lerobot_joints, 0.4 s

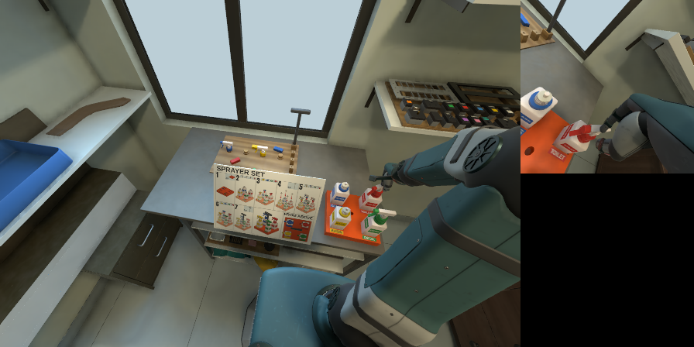R joints 24 14 127 1 -16, 504 -196 223, -4 -17 -99, 98 -20 0, 3, tips 12 33 123, 18 60 127, 7 43 68. Torso joints 641. Base. Camera 14 186 825, 60 11 -79, 19 -98 0
{"j1.pos": 24.4, "j2.pos": 14.1, "j3.pos": 127.1, "j4.pos": 0.9, "j5.pos": -16.2, "grip.pos": 4, "thumb_x.pos": 12.4, "thumb_y.pos": 33.0, "thumb_z.pos": 123.1, "index_x.pos": 17.8, "index_y.pos": 59.6, "index_z.pos": 126.5, "middle_x.pos": 6.6, "middle_y.pos": 43.4, "middle_z.pos": 68.3, "t1.pos": 640.8, "forward.pos": 0.0, "left.pos": 0.0, "turn_left.pos": 0.0}

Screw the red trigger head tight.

{"j1.pos": 24.3, "j2.pos": 16.8, "j3.pos": 123.1, "j4.pos": 1.7, "j5.pos": -18.0, "grip.pos": 22, "thumb_x.pos": 13.8, "thumb_y.pos": 22.0, "thumb_z.pos": 123.7, "index_x.pos": 16.4, "index_y.pos": 71.6, "index_z.pos": 125.7, "middle_x.pos": 6.6, "middle_y.pos": 43.4, "middle_z.pos": 74.3, "t1.pos": 640.8, "forward.pos": 0.0, "left.pos": 0.0, "turn_left.pos": 0.0}
